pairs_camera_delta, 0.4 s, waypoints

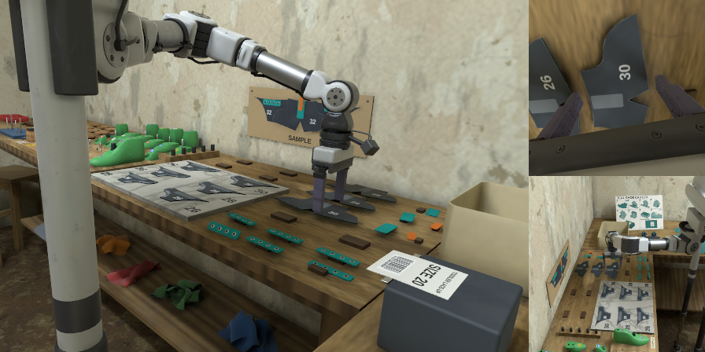R 142 53 841, -6 97 25, -55 17 -81, 100. Base. Camera 280, 6 -97 -24

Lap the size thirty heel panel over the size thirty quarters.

position x=-1 y=+13 z=+3 | base forward=+0 left=+0 turn_left=+0.0
